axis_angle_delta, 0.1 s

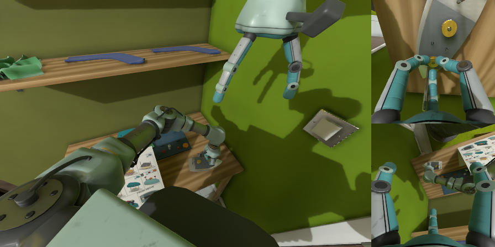R 383 24 619, 0 0 -100, 0 100 0, 142, tips 0 -82 147, 71 41 147, -71 41 147. L 521 64 48, 0 0 -100, 13 99 0, 22, tips 0 15 147, 14 -8 147, -22 -14 149. Base. Camera 100 36 746, 65 30 -70, 42 -91 0

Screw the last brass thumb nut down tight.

right position: 0.1 0.0 0.0; rotation: 0.78 -0.62 -0.09 0.1
left position: 0.1 -0.2 -0.1; rotation: -0.01 0.01 1.00 4.5; gripper: 2.2; thumb: 0.0 0.1 0.0; index: 0.1 0.0 0.0; middle: 0.0 0.0 0.0
base: 0.0 0.0 0.0
